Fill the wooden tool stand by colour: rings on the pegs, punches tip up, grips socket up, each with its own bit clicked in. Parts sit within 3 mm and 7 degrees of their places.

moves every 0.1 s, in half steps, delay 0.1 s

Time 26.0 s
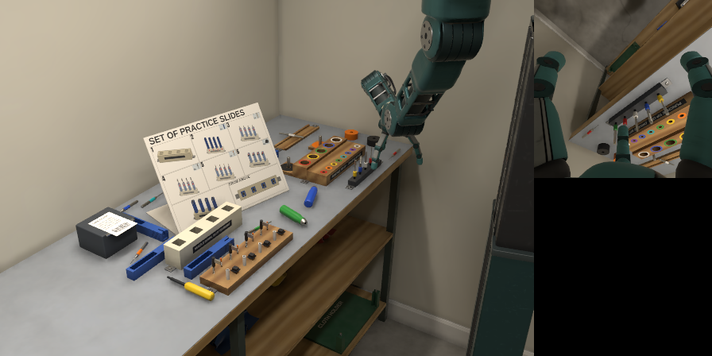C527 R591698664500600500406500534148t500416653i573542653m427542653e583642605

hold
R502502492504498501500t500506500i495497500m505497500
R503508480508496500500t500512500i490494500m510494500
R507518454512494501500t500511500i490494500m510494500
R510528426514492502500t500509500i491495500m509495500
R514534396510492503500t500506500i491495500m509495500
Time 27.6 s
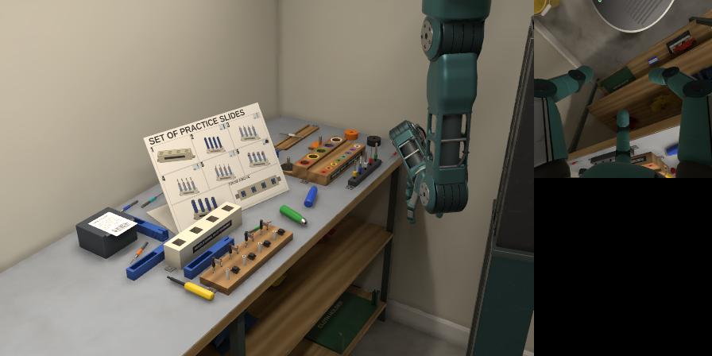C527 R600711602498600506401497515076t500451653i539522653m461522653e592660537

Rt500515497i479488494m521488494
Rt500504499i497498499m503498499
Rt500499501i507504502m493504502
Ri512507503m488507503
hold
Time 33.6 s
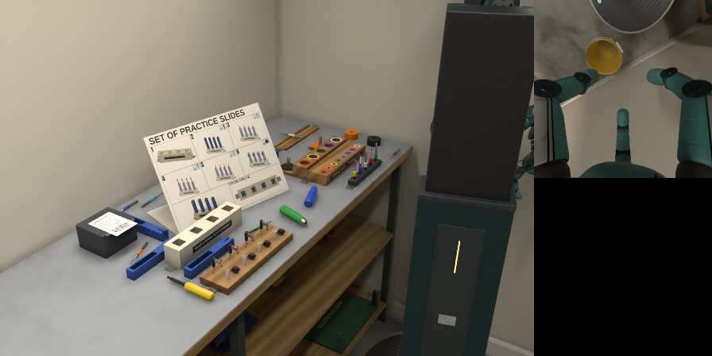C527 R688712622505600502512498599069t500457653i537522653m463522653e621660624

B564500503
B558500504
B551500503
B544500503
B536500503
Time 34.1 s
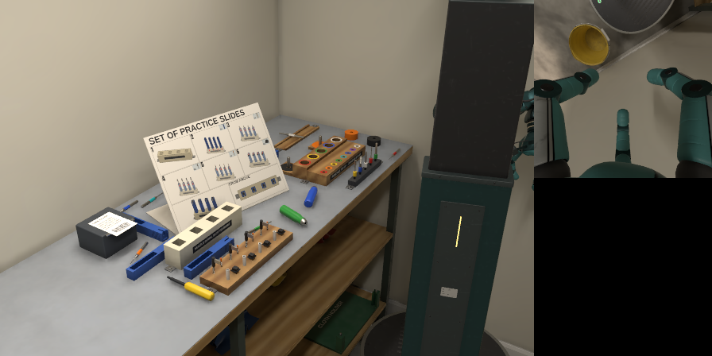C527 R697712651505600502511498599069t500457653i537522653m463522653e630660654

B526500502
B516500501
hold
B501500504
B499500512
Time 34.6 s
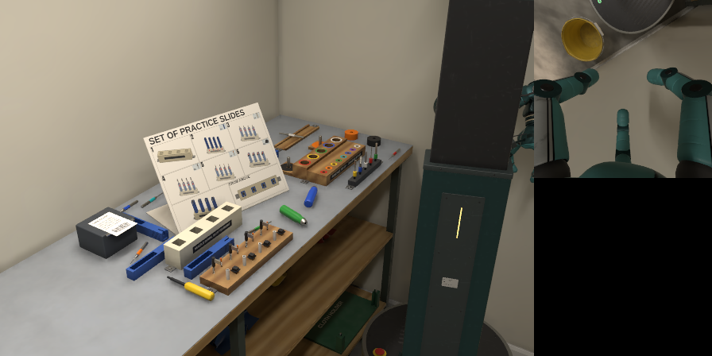C527 R700712661505600502511498599070t500457653i537522653m463522653e634660666

B499500522
B500500530
B500500538
B500500546
B500500554
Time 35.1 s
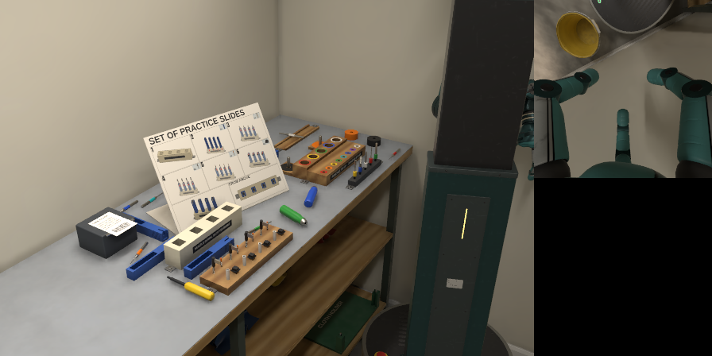C527 R698712666505600503501497600070t500457653i537522653m463522653e632660664

R498500499 B500500560
B500500566
B500500572
B500500576
B500500580
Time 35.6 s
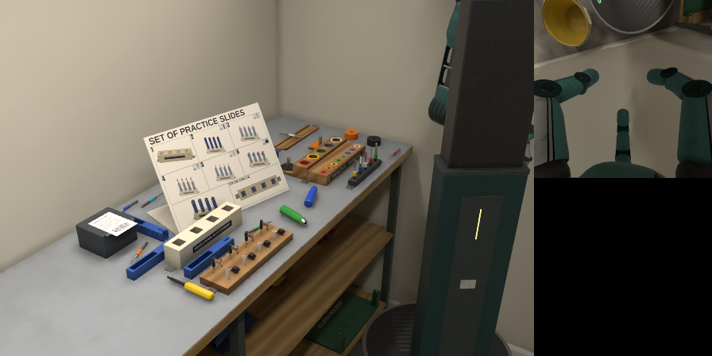C527 R692712678504600504478497597070t500457653i537522653m463522653e629660662

B500500583
B500500587
B500500588
B500500588
B500500587
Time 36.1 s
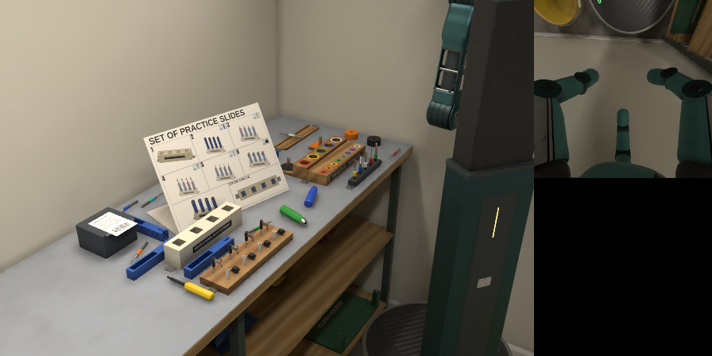C527 R681712691503600505450497586070t500457653i537522653m463522653e626660657

B500500587
B500500585
B500500582
B500500577
B500500573
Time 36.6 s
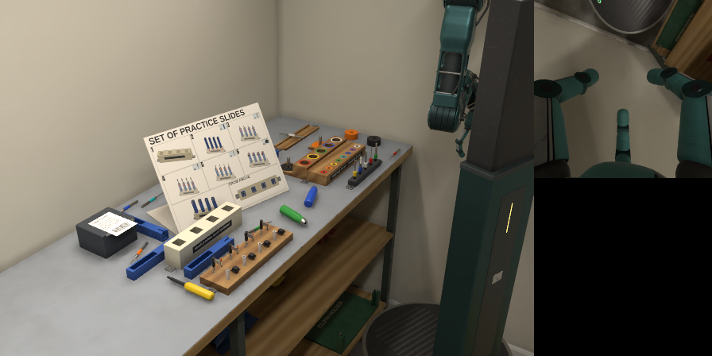C527 R667712701501600505426497568070t500457653i537522653m463522653e624660651

B500500567
B500500562
B501500554
B500500548
B500500540
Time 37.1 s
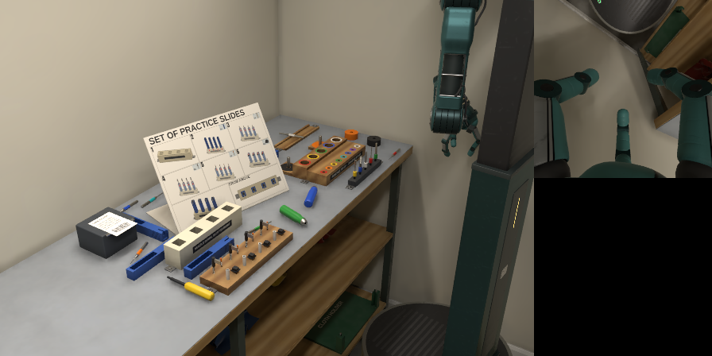C527 R656712705500600506414497551070t500457653i537522653m463522653e624660647

B500500532
B500500523
R502500501 B500500515
hold
hold
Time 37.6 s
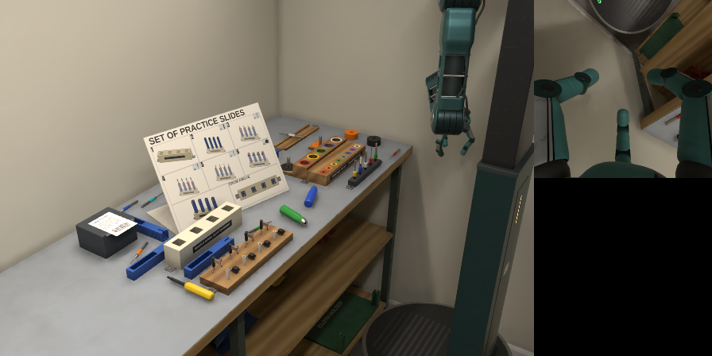C527 R650712706500600506409497541070t500457653i537522653m463522653e624660645

hold
R484480514504486501500 B500500500
R466462532507470504500
R447456548507450504500
R434464558505436504500
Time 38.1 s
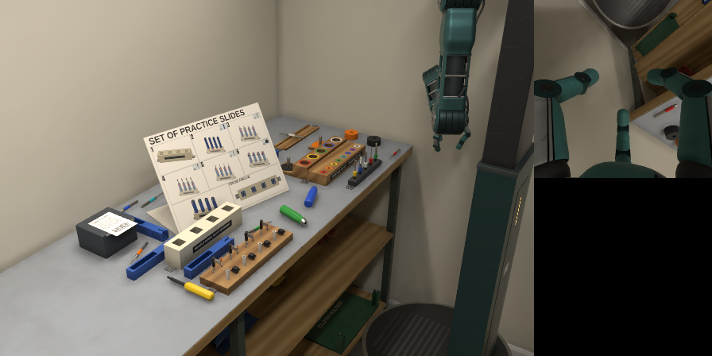C527 R645707710497600508404495528070t500457653i537522653m463522653e625660645

R423476576503428503500
R416488593502428501500
R411498602501430498500
R408506601501432496500
R404512598500434494500
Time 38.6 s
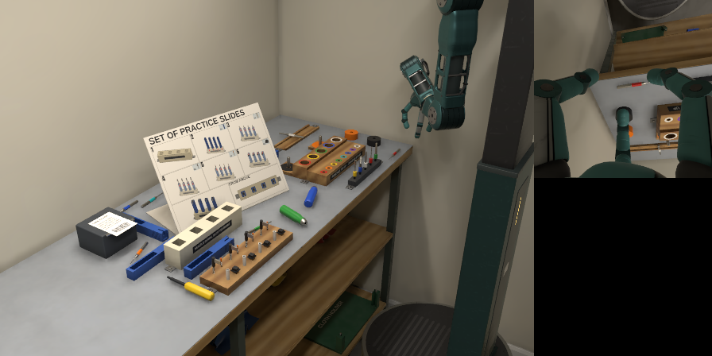C527 R624703732493600506406495467070t500457653i537522653m463522653e627661658

R403518596498436493500
R400524591498440491500
R402530585498444491500
R424530566498458493500
R450526546497472495500
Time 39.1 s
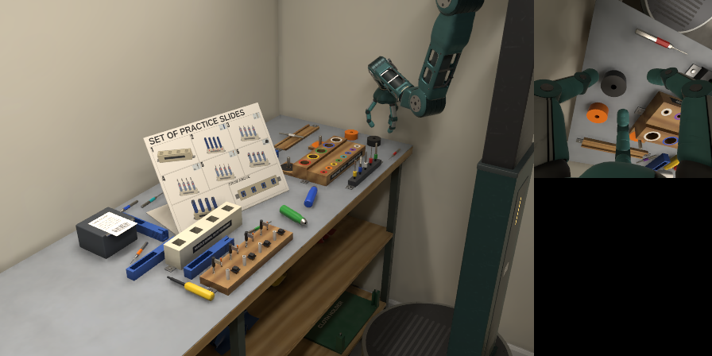C527 R600708755499600501436500423070t500457653i537522653m463522653e618659679

R477516523
R493506509500496500500
R502500501
hold
R501504498
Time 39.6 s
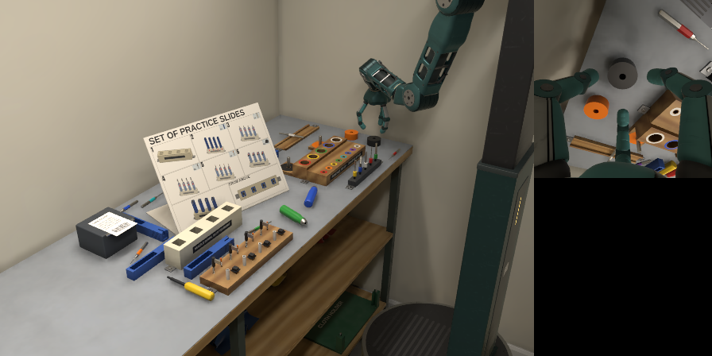C527 R595711759501600500443500418070t500457653i537522653m463522653e614656686

R498522499
R496540499
R498550499
R500548500
R500538500
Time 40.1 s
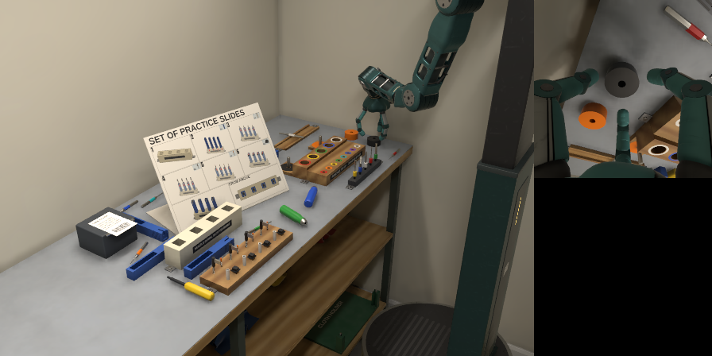C527 R595719759501600499443500418070t500457653i537522653m463522653e614656686

R500528500
R500520500
R500512500
hold
hold
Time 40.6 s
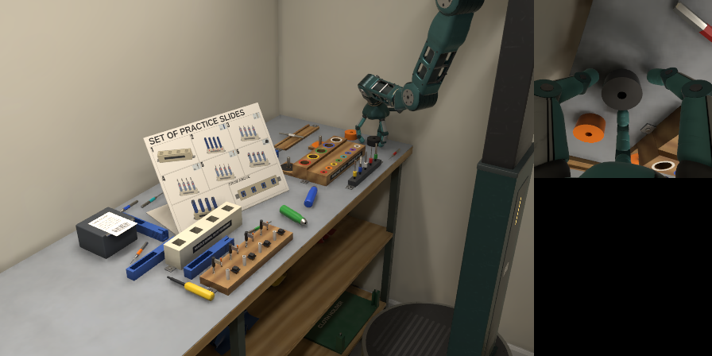C527 R595725759500600500443500418070t500457653i537522653m463522653e613656687

R500500500
hold
Rt500503500i497498500m503498500
Rt500506500i495497500m505497500
hold
Rt500506500i495497500m505497500
Rt500506500i495497500m505497500
Rt500506500i495497500m505497500
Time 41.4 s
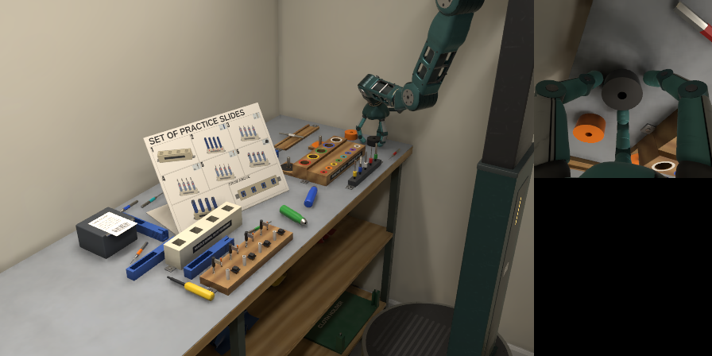C527 R595725759500600500443500418058t500463653i532519653m468519653e613656687

Rt500506500i495497500m505497500
Rt500506500i495497500m505497500
Rt500501500i495497500m500500499
Rt500510496i489494495m512493495
Rt500519492i479488489m523487489
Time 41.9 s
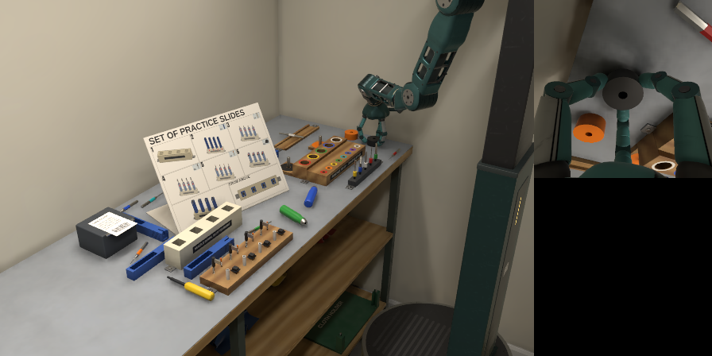C527 R595725759500600500443500418047t500469654i527516653m472516653e613656687

Rt500526488i471483483m531482483
Rm530483484
hold
hold
R500488500
R500474500
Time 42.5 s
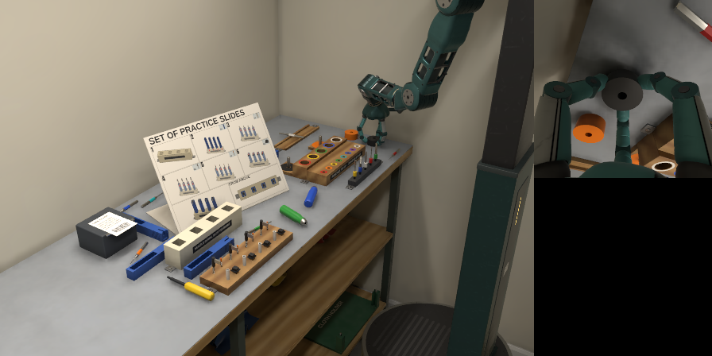C527 R595725759500600500443500418043t500470652i525514652m474515652e613656687

R500458500
R500452500
R500466500
hold
hold
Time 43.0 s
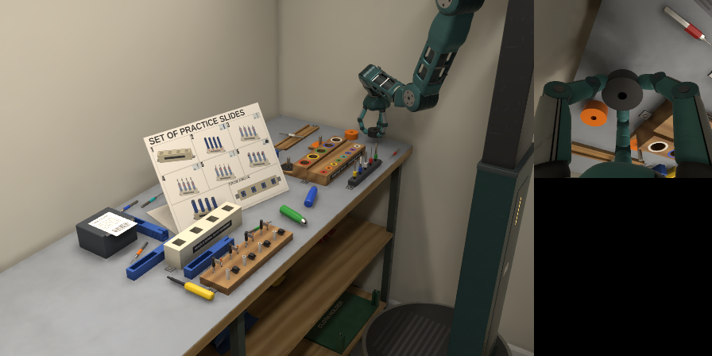C527 R595716759500600500443500418043t500470652i525514652m474515652e614656686

hold
R475482499501492502500
R450464494501482504500
R417454485501468504500
R397456476499458504500
R387462467497452503500
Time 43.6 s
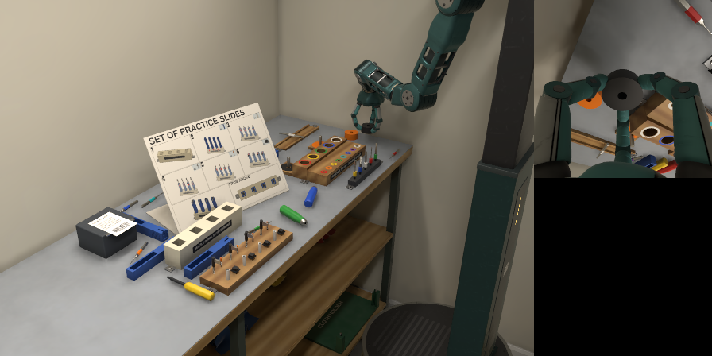C527 R586710758498600500453499412043t500470652i525514652m474515652e612656685

R387468460495448503500
R388472454496444501500i473484485m528482485
R390478447498444501500
R392486439500442500500i473484485m528482485
R394490433500442500500i473484485m528482485
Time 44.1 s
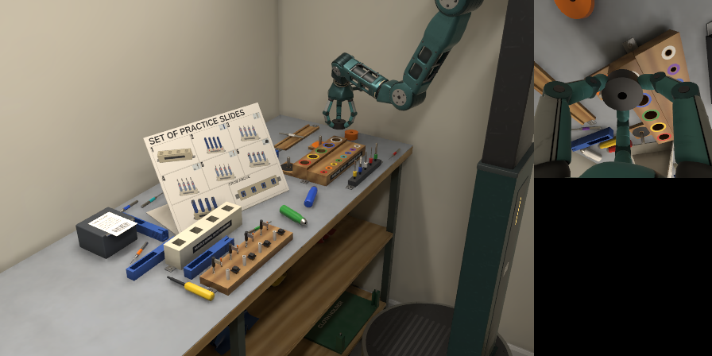C527 R557702747498600497498497400043t500470652i525515652m474515652e603654685

R398496428500440500500i473484485m528482485
R403502423500440500500i473484485m528482485
R407510418502440501500i473484485m528482485
R410514415503442503500i473484485m528482485
R415520410503442503500i473484485m528482485
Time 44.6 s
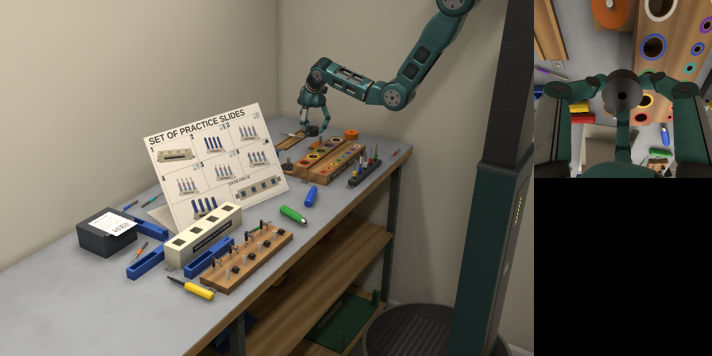C527 R531702728501600497549497413043t500470652i525515652m474515652e594652680

R423526412503446503500i473484485m528482485
R440530425503456503500i473483485m528482485
R459530445503468503500m528482485
R479520471501484502500m528482485
R492508492499494502500m528482485
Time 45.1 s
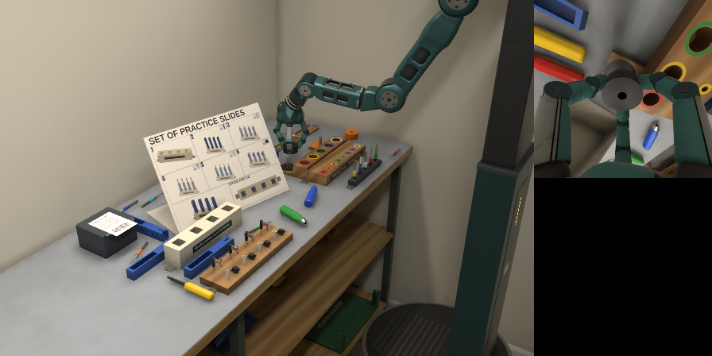C527 R514708710500600501579500439043t500470652i525515652m474515652e589651674

Ri473483485m528482485
Ri473483485m528482485
Ri473483485m528482485
Ri473483485m528481485
R502502499i473483485m528481485
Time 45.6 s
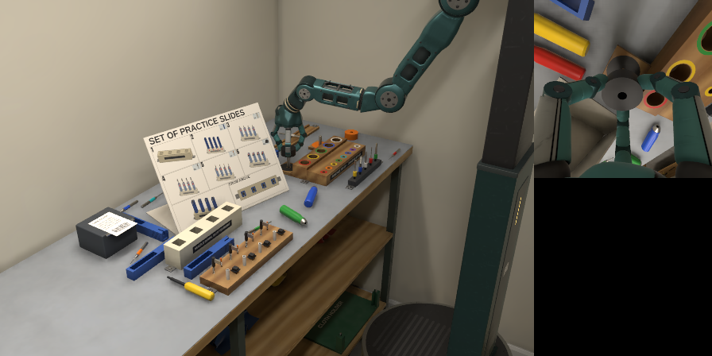C527 R512710707499600501582501443043t500470652i525515652m474515652e589651674

R502506499499500502500i473483485m528481485
R502510501i473483485m527481485
R502512501i473483485m527481485
R502512501i473483485m527481485
R500512500i473483485m527481485
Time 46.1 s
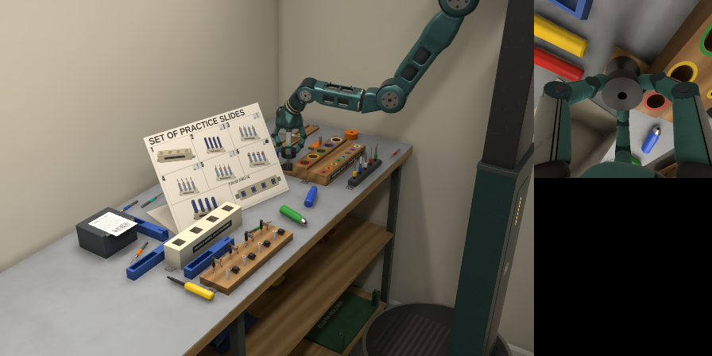C527 R512711707499600501582502443043t500470652i525515652m474515652e589651674

R500512500i473483485m527481485
R500510500i473483485m527481485
R500510500i473483485m527481485
R500512500i473483485m527481485
R500512500i473483485m527481485
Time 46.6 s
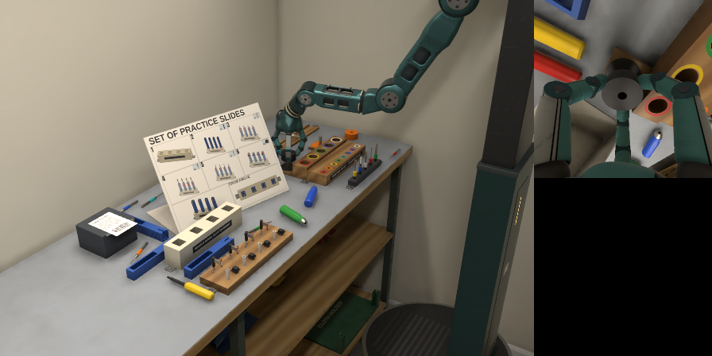C527 R512714707499600501582502443043t500470652i525514652m474515652e589651674

R500510500i473483485m527481485
R500510500i473483485m527481485
R500512500i473483485m527481485
R500512500i473483485m527481485
R500512500i473483485m527481485
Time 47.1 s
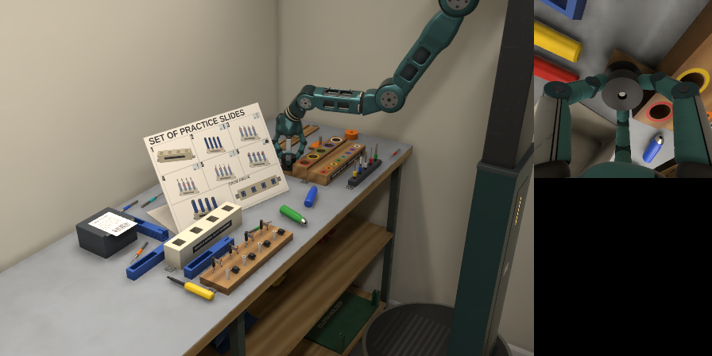C527 R512718707499600501582502443043t500470652i525514652m474515652e589651674

R500510500i473483485m527481485
R500510500i473483485m527481485
R500512500i473483485m527481485
R500512500i473483485m527481485
Ri473483485m527480485
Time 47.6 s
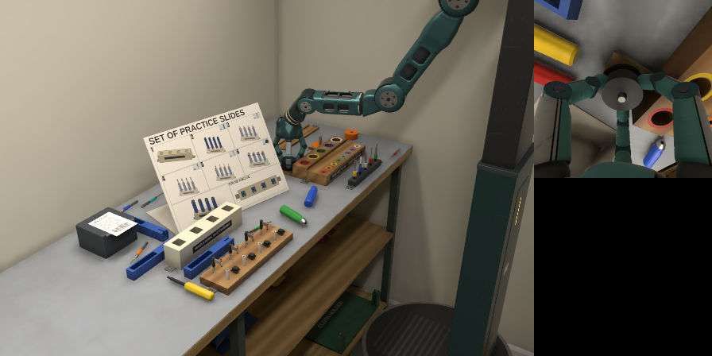C527 R512721707499600501582502443043t500470652i525514652m474515652e588651674

R500502500i473483485m527480485
Ri473483485m527480485
Ri473483485m527480485
Rt500522491i477485488m523483488
Rt500509497i490493496m510492496
Rt500499500i500500501m500500501
Rt500499500i501500500m499500500
Rt500499500i501501500m499501500
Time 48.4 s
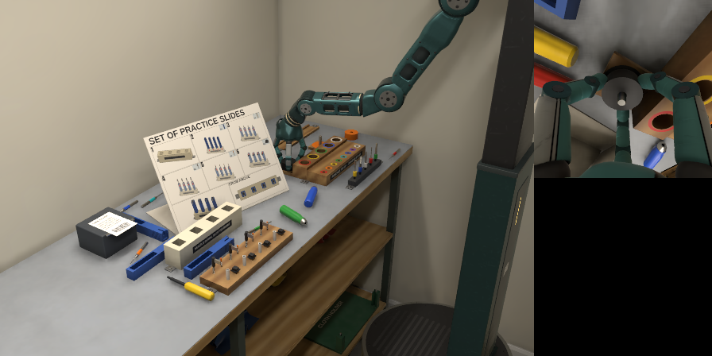C527 R512722707499600501582502443046t500468653i526515653m472516653e588651674

Rt500499499i502501499m499501499
Rt500496499i504502499m497502499
Rt500494500i505503500m495503500
Rt500496500m496502500
hold
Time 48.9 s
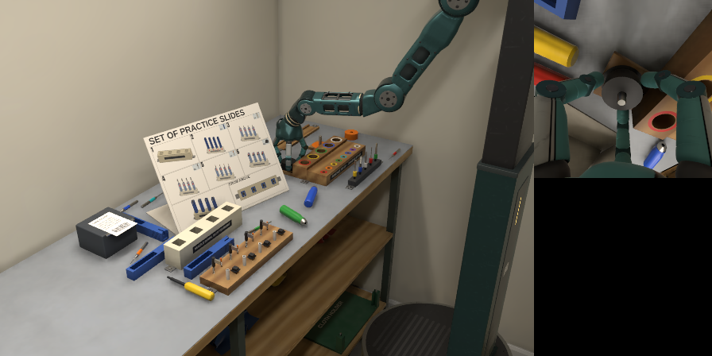C527 R512722707499600501582502443056t500463652i531518652m468518652e588651674

hold
hold
R500484500t500495500i505503500m496502500
R500468500m496503500
R500452500t500496500
R504446507500504500500
